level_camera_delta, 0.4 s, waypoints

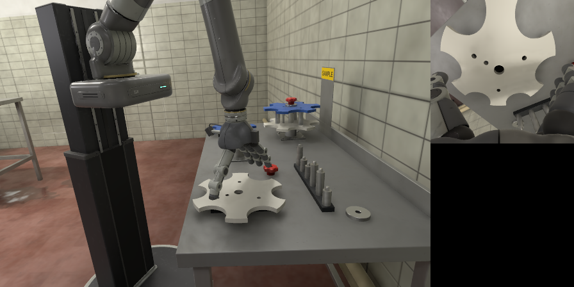R 46 333 691, 1 100 1, 61 -2 79, 152, tips 0 -118 157, 30 119 160, 0 117 161, -30 119 160. Base. Camera 401, -2 30 95, 100 7 0

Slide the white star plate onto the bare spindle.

R500517502t500498499i500500500m500501499r500500500 B500500500
